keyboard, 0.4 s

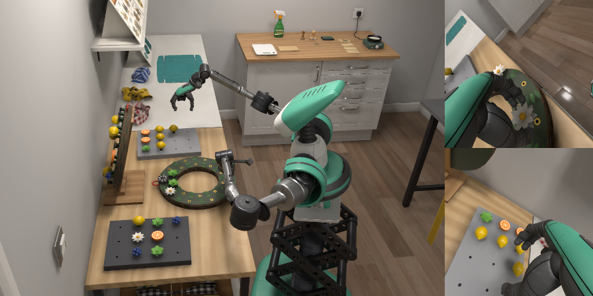R -170 1031 1891, 0 100 0, -100 0 6, 62, tips 15 8 124, 24 85 126, 6 85 126, -10 40 66, -21 39 59. L 55 1179 1516, -1 100 1, -13 1 -99, 40, tips 15 -18 124, 24 -73 125, 6 -74 125, -10 -42 56, -22 -41 51. Base. Camera 1271, 1 56 83, 100 -2 0

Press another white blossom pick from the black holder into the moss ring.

L> a1 f17 w1 x14
